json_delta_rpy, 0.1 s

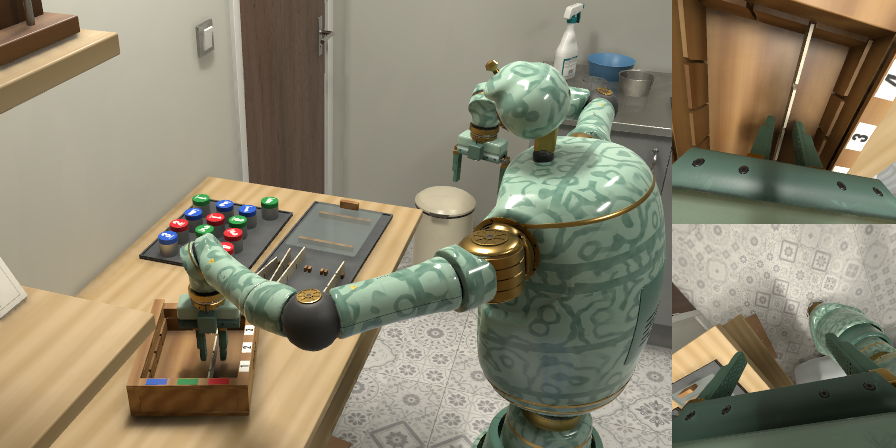R 341 -353 990, 0 0 -100, -100 8 0, 110. L 548 416 890, 0 0 -100, -84 -54 0, 26. Base. Camera -265 1297 1820, 46 -75 -48, -85 -53 1

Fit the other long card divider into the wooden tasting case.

{"left": {"position": {"x": -0.2, "y": -0.9, "z": 13.2}}}
